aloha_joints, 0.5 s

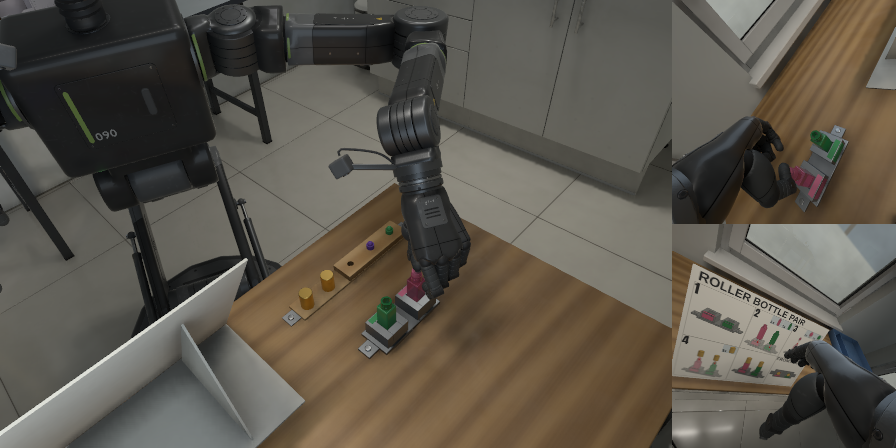R joints 122 44 -77 120 -98 98 -106, 450 -139 283, 0 0 -100, 100 0 0, 96, tips 15 -12 123, 21 106 124, 4 106 125, -13 107 122, -28 104 102. L joints 86 71 -75 106 67 -60 32, 546 347 86, 1 0 -100, -99 11 -1, 10, tips 17 -30 102, 17 -66 107, 7 -44 74, -10 -40 66, -22 -39 59. Torso joints 171. Base. Camera 944 115 641, -70 20 -69, 35 93 -9
[1.506, 1.247, -1.314, 1.851, 1.174, -1.041, 0.565, 0.10, 0.017, -0.030, 0.102, 0.017, -0.066, 0.107, 0.007, -0.044, 0.074, -0.010, -0.040, 0.066, -0.022, -0.039, 0.059, 2.134, 0.769, -1.341, 2.098, -1.710, 1.704, -1.844, 1.00, 0.015, -0.012, 0.123, 0.021, 0.106, 0.124, 0.004, 0.106, 0.125, -0.013, 0.107, 0.122, -0.028, 0.104, 0.102, 0.171, 0.000, 0.000, 0.000]

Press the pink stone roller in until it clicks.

[1.530, 1.252, -1.291, 1.861, 1.199, -1.086, 0.555, 0.16, 0.018, -0.024, 0.110, 0.018, -0.066, 0.107, 0.007, -0.044, 0.073, -0.010, -0.040, 0.066, -0.022, -0.039, 0.060, 2.139, 0.769, -1.339, 2.098, -1.706, 1.707, -1.843, 1.00, 0.015, -0.012, 0.123, 0.021, 0.106, 0.124, 0.004, 0.106, 0.125, -0.013, 0.107, 0.122, -0.028, 0.104, 0.102, 0.171, 0.000, 0.000, -0.001]
